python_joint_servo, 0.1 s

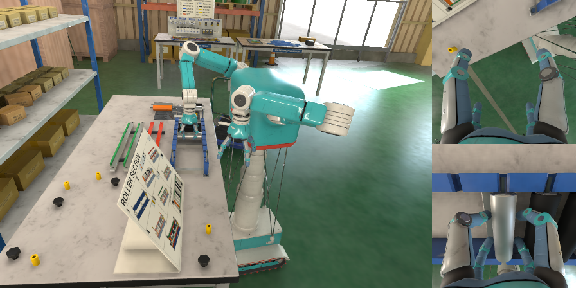R joints 112 30 -107 106 -74 56 53, 377 -38 906, 0 1 -100, -81 -58 -1, 58, tips 0 -36 123, 35 0 122, 0 36 123, -36 0 123. L joints 96 116 -79 133 -65 92 -41, 275 421 1067, 0 0 -100, 21 -98 0, 126, tips 0 73 123, 73 0 123, 0 -73 123, -73 0 123. Torso joints 424. Base. Camera 586 1228 1586, -24 -84 -49, -97 24 6
right.servo_j([1.948, 0.523, -1.860, 1.851, -1.288, 0.981, 0.926])
right.gripper.move(0.058)
right.move_thumb(0.000, -0.036, 0.123)
right.move_index(0.035, 0.000, 0.122)
right.move_middle(0.000, 0.036, 0.123)
right.move_ring(-0.036, 0.000, 0.123)
left.servo_j([1.682, 2.027, -1.371, 2.318, -1.141, 1.603, -0.715])
left.gripper.move(0.126)
left.move_thumb(0.000, 0.073, 0.123)
left.move_index(0.073, 0.000, 0.123)
left.move_middle(0.000, -0.073, 0.123)
left.move_ring(-0.073, 0.000, 0.123)
torso.move(0.424)
base.move(0.000, 0.000, 0.000)

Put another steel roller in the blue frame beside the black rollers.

right.servo_j([1.967, 0.542, -1.841, 1.856, -1.263, 1.003, 0.913])
right.gripper.move(0.059)
right.move_thumb(0.000, -0.035, 0.123)
right.move_index(0.036, 0.000, 0.122)
right.move_middle(0.000, 0.037, 0.123)
right.move_ring(-0.035, 0.000, 0.123)
left.servo_j([1.682, 2.028, -1.370, 2.319, -1.141, 1.603, -0.714])
